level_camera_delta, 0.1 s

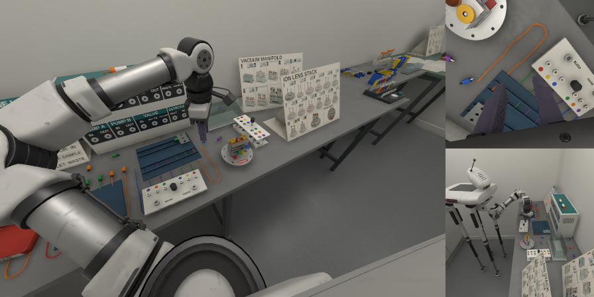R -62 318 383, 0 100 -1, -6 -1 -100, 32. Base. Camera 505, 0 71 70, 100 0 0

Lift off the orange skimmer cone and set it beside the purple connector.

R550500525500470500500
